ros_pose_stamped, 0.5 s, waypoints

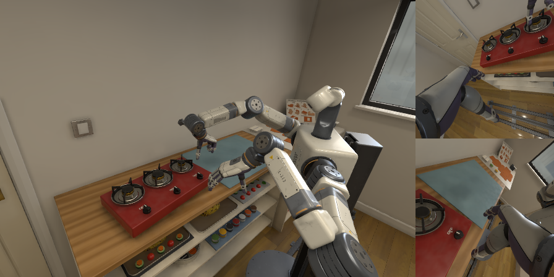R 557 -1 239, 0 0 -100, -45 -89 0, 90, tips 15 -6 124, 24 99 125, 6 99 126, -10 40 66, -22 39 60. L 399 301 292, 0 0 -100, -100 0 0, 96, tips 15 12 123, 21 -106 124, 4 -106 125, -13 -107 122, -28 -104 102. Base. Camera 367 896 754, 18 -89 -42, -97 -22 6
right_pose: {position: {x: 0.5571, y: -0.0010, z: 0.2389}, orientation: {x: 0.972, y: -0.233, z: 0.001, w: 0.002}}
right_gripper: {position: 0.0900}
right_thumb: {thumb_x: 0.0151, thumb_y: -0.0058, thumb_z: 0.1243}
right_index: {index_x: 0.0243, index_y: 0.0991, index_z: 0.1249}
right_middle: {middle_x: 0.0062, middle_y: 0.0992, middle_z: 0.1256}
right_ring: {ring_x: -0.0101, ring_y: 0.0401, ring_z: 0.0662}
right_little: {little_x: -0.0215, little_y: 0.0394, little_z: 0.0599}
left_pose: {position: {x: 0.3994, y: 0.3007, z: 0.2915}, orientation: {x: 0.708, y: -0.707, z: 0.000, w: 0.000}}
left_gripper: {position: 0.0960}
left_thumb: {thumb_x: 0.0151, thumb_y: 0.0120, thumb_z: 0.1231}
left_index: {index_x: 0.0211, index_y: -0.1057, index_z: 0.1242}
left_middle: {middle_x: 0.0040, middle_y: -0.1062, middle_z: 0.1253}
left_ring: {ring_x: -0.0125, ring_y: -0.1069, ring_z: 0.1215}
left_little: {little_x: -0.0281, little_y: -0.1044, little_z: 0.1022}
base: {forward: 0.0000, left: 0.0000, turn_left: 0.000}

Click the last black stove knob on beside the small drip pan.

finished: true
